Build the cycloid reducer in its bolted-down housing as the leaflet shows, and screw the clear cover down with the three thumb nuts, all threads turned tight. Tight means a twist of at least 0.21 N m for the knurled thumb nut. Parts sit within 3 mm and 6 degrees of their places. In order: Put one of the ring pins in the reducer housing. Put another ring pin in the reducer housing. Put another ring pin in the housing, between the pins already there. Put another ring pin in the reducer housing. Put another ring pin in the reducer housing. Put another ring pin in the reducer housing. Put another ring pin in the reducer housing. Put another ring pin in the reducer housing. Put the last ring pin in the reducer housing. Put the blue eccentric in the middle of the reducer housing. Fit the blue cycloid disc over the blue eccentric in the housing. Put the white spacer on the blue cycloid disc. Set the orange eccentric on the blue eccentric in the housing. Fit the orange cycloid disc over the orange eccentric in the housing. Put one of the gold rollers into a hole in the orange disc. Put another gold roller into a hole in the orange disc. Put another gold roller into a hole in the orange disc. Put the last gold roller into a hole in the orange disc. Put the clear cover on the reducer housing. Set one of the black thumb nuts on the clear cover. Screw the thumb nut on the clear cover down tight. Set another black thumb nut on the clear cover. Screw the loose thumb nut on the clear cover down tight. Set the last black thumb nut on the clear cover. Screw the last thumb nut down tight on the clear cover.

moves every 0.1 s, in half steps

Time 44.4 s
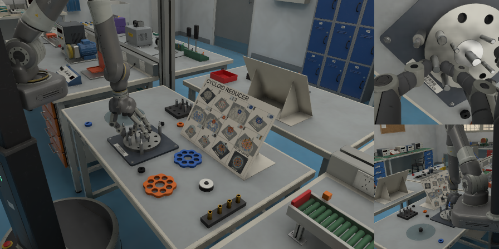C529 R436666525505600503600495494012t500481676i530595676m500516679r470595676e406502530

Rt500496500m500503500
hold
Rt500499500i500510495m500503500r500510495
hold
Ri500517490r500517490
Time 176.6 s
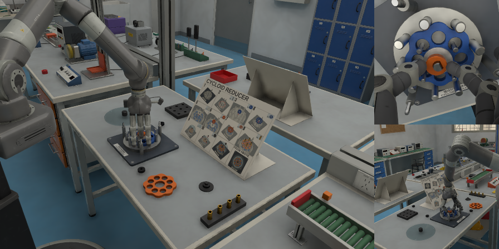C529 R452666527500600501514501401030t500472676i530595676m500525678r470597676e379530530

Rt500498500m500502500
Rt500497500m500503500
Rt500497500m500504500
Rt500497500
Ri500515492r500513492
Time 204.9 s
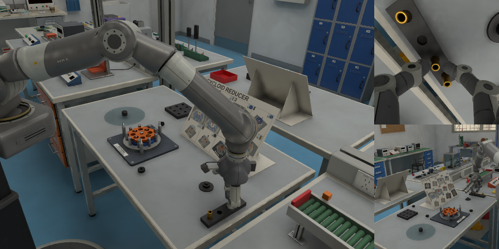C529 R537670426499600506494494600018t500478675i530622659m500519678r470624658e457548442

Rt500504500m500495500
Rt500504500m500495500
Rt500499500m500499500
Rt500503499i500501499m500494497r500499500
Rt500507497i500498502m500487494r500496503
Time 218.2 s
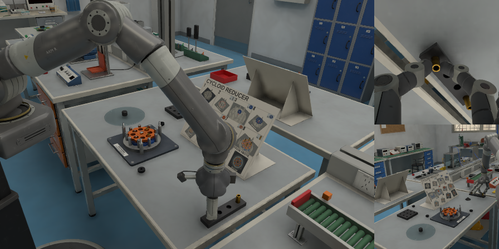C529 R520671414500600505504495600009t500482675i530616664m500514677r470617664e451536436

Ri500492505r500492506
Rt500510496i500492505m500484493r500492505
R500498500i500492505r500492505
R500490500i500492505r500493504
R500476500i500492505r500493504
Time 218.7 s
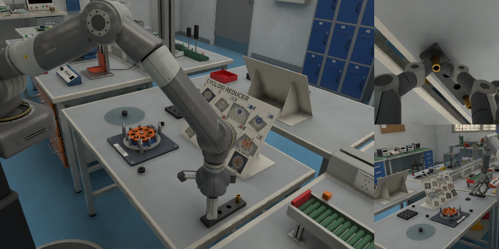C529 R520670414500600505504495600009t500482675i530604672m500515677r470605672e451535436

R498456501i500492504
R498436501
R497422502r500497501
R494420509500500500500i500497501e471452518
R484434526e470452526
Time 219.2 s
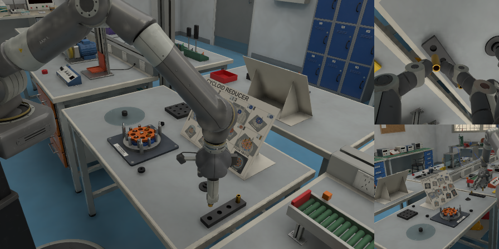C529 R520653415501600505504495600009t500482675i530596676m500515677r470598675e445524439

R472452547r500497501e469454532
R454472571
R442488592
R434498605
R430500610
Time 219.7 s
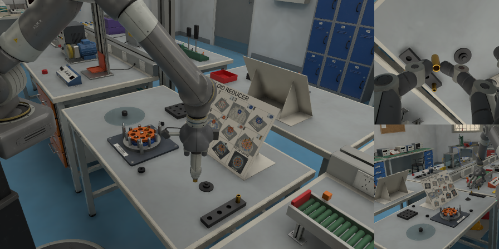C529 R507646435501600505504495600009t500482675i530594676m500515677r470595676e434511450

R430500610501502502500
R430498610
R429500611
R429500611
R430500613e456478555
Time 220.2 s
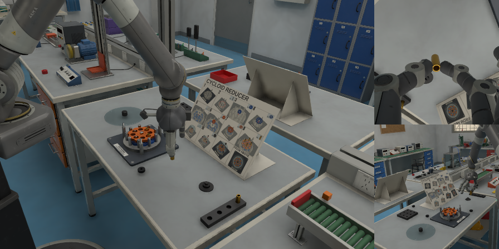C529 R487646466501600505505494600009t500482675i530594676m500515677r470595676e422502463

R432498611
R429500611
R430500610
R430500610
R429500611
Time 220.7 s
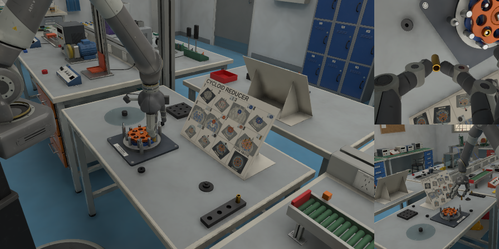C529 R468646496501600505505495600009t500482675i530594676m500515677r470595676e410498476

R429500611
R430498610
R436498604501502502500
R441500593
R454504571
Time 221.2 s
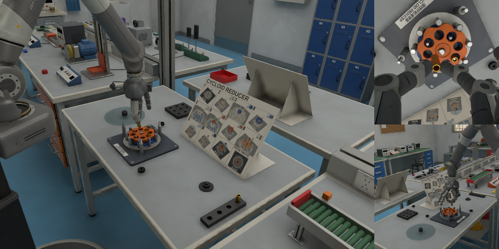C529 R449646525500600505506495600009t500482675i530594676m500515677r470595676e399498488

R468510549
R484526526
R494540512
R500538503
R500526500
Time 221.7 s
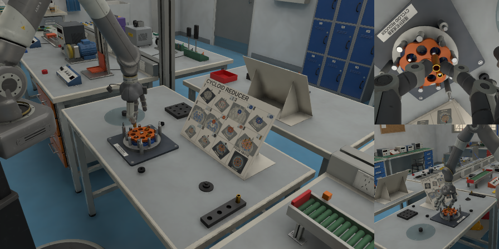C529 R444653532500600505506495600009t500482675i530594676m500515677r470595676e400502495

R499512498
hold
hold
hold
R502500499
R500502497502500499500
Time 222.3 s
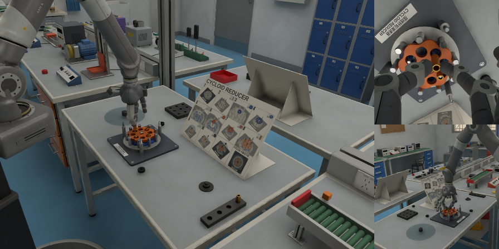C529 R444655532500600506506494600009t500482675i530594676m500515677r470595676e401503495

R500506497503500498500
R500508500
R500510500
R500510500
R500510500
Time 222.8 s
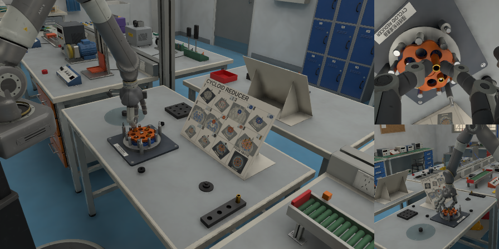C529 R444657532501600507505493600009t500482675i530594676m500515677r470595676e403504496

R500510500
R500510500
R500508500
R500508500
R500510500
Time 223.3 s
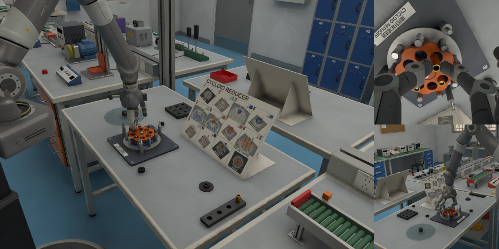C529 R444660532501600507506493600009t500482675i530594676m500515677r470595676e404505497

R500510500
R500510500
R500510500
R500508500
R500506500t500505498m500492497
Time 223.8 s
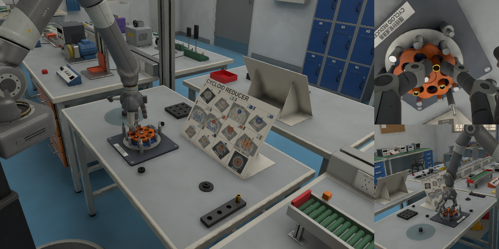C529 R444663532501600507505493600009t500482675i530594676m500515677r470595676e406507498

R500504500t500501500m500499500
Rt500498500m500501500
Rt500497500m500503500
Rt500497500m500503500
hold
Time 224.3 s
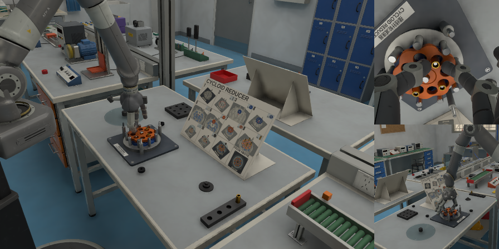C529 R444663532501600507505493600016t500479676i530594676m500518678r470595676e406507498

Ri500511494m500503500r500511494
Rt500499500i500517491r500517491
Rt500499500i500517491r500517490
Rt500499500i500516490m500501500r500516490
Ri500514489r500513490
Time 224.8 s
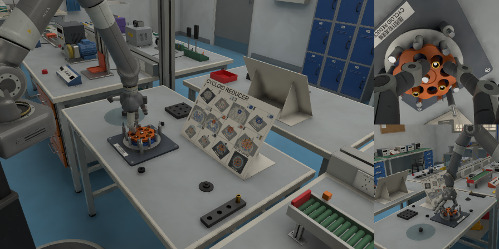C529 R444663532501600507506493600020t500478676i530616665m500520678r470617663e406507498

Rt500499500i500511491r500510492
hold
R500494500
R500486500r500505496
R500470500e477484494
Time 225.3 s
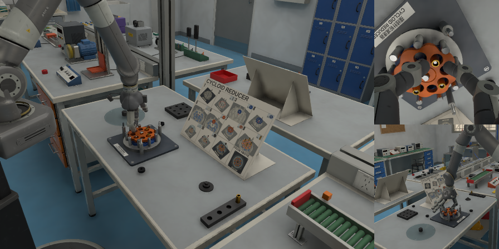C529 R444661532501600507506493600021t500477676i530624658m500521678r470623658e405506497

R502452499r500502498
R504450495500502500500t500498500m500502500
R514462485500508500500
R533480470498516501500m500502500
R552492452498526501500
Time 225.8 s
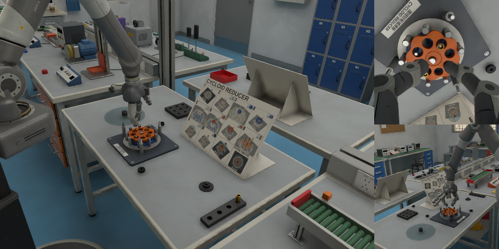C529 R449651527502600507514493599024t500475676i530624657m500523678r470625657e400501493

R568498433500536500500
R584500417500544500500
R591500410498548501500
R594502407498550501500
R594500407500550500500
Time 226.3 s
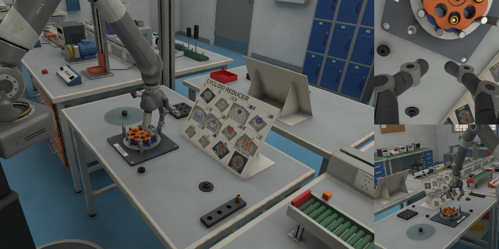C529 R473651504504600505555494583025t500475676i530624657m500523678r470625657e411503487

R593500406499548498500
R593500406499548498500e544528493
R592500409500550500500
R593500410500548500500
R594500407499548498500
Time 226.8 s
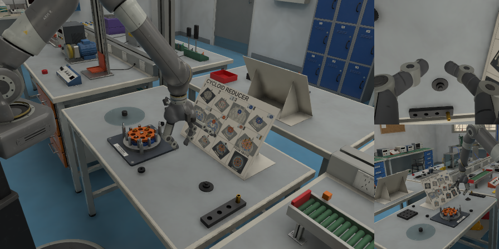C529 R499651478505600503587494549025t500475676i530624657m500523678r470625657e424511484

R594500407499550498500
R592500409500550500500
R591500407500548500500
R593500406499548498500
R594500407499548498500
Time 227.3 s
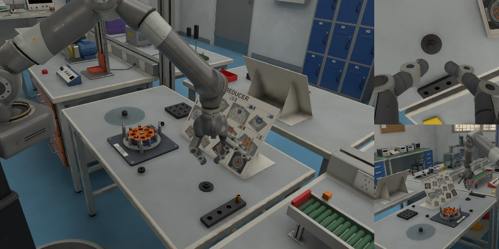C529 R525651453505600499600495504025t500475676i530624657m500523678r470625657e440526478

R592500409499548498500
R585504416500544497500
R573512430500538497500
R554526448500528497500
R534544469500516497500
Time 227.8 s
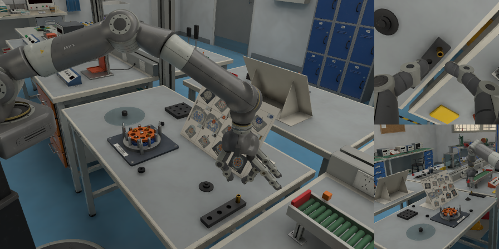C529 R544656434504600498595496469025t500475676i530624657m500523678r470625657e454547466

R517546483500508497500
R505534494e508526501
R500518500e503512508
hold
hold
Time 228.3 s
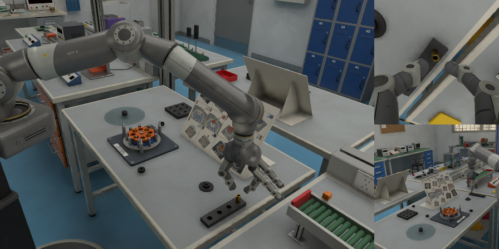C529 R546662432505600498594495467025t500475676i530624657m500523678r470625657e457554464

hold
R501504502
R502510503
R501520502
R500526500
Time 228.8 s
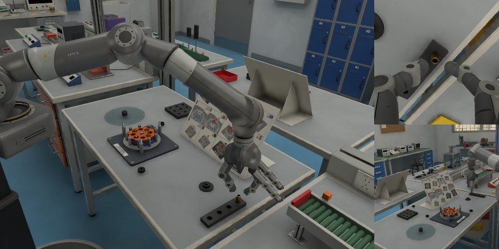C529 R546665433505600498594495467025t500475676i530624657m500523678r470625657e457555464

R500528500
R502526499
R500520500
R500512500
R500504500
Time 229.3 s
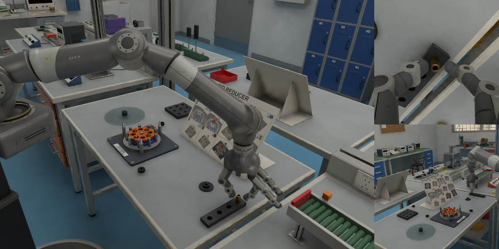C529 R546671433505600498594495467025t500475676i530624657m500523678r470625657e458559463

hold
Rt500504500m500496500
Rt500505500m500495500
Rm500495500
Rt500505500m500495500
Rt500505500m500495500
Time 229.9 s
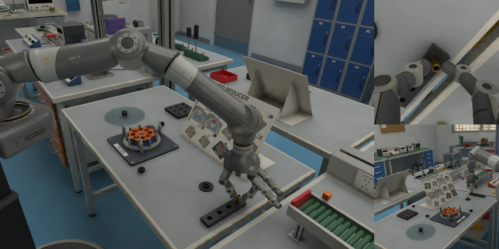C529 R546671433505600498594495467015t500480676i530624657m500518678r470625657e458559463

Rt500505500m500495500
Rt500501500m500497499
Rt500505498i500496503m500490496r500496504
Rt500509496i500493506m500484493r500493506
Rt500511495i500492506m500483492r500493506
